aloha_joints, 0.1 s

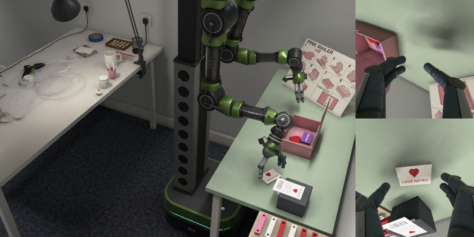R joints 3 -8 103 -39 -105 -68, 407 -312 851, 13 -5 -99, 49 87 2, 106, tips 0 -62 146, 12 61 147, -12 61 147. L joints 9 -21 121 -14 -81 -88, 405 235 895, 36 -39 -85, 1 91 -42, 37, tips 0 28 145, 12 -26 147, -12 -27 147. Torso joints 714. Base. Camera 598 -1575 2052, -37 71 -60, 89 46 0
[0.152, -0.361, 2.109, -0.243, -1.419, -1.534, 0.29, 0.000, 0.028, 0.145, 0.012, -0.026, 0.147, -0.012, -0.027, 0.147, 0.057, -0.133, 1.798, -0.679, -1.825, -1.185, 0.84, 0.000, -0.062, 0.146, 0.012, 0.061, 0.147, -0.012, 0.061, 0.147, 0.714, 0.000, 0.000, 0.000]

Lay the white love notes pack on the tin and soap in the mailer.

[0.152, -0.361, 2.109, -0.243, -1.418, -1.534, 0.29, 0.000, 0.028, 0.146, 0.012, -0.027, 0.147, -0.012, -0.027, 0.147, 0.057, -0.127, 1.732, -0.670, -1.777, -1.147, 0.77, 0.000, -0.058, 0.146, 0.012, 0.056, 0.147, -0.012, 0.056, 0.147, 0.714, 0.000, 0.000, 0.000]
